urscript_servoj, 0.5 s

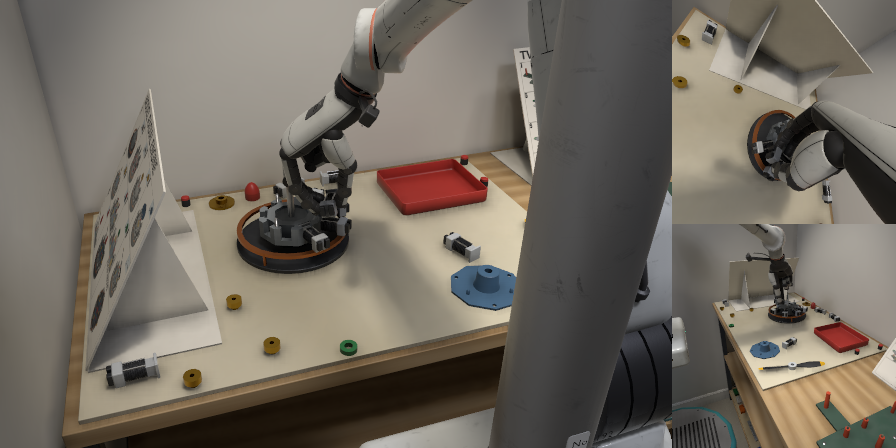R joints -2 16 105 18 48 -97, 630 84 129, 7 -22 -97, 46 87 -16, 18, tips 21 46 176, 34 86 178, 9 85 177, -15 61 79, -32 59 72. Torso joints 508. Base. Camera -245 325 628, 82 -24 -52, -29 -96 -2
servoj([-0.0271, 0.2812, 1.8317, 0.3209, 0.8450, -1.7009])
rq_move(221)
set_thumb([0.021, 0.046, 0.176])
set_index([0.034, 0.086, 0.178])
set_middle([0.009, 0.085, 0.177])
set_ring([-0.015, 0.061, 0.079])
set_little([-0.032, 0.059, 0.072])
set_torso([0.508])
set_base([0.000, 0.000, 0.0000])

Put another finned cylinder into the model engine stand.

servoj([-0.1902, 0.2995, 1.7916, 0.2361, 0.8313, -1.5188])
rq_move(248)
set_thumb([0.024, 0.062, 0.171])
set_index([0.032, 0.074, 0.175])
set_middle([0.009, 0.080, 0.175])
set_little([-0.031, 0.059, 0.072])
set_base([0.000, 0.000, 0.0001])
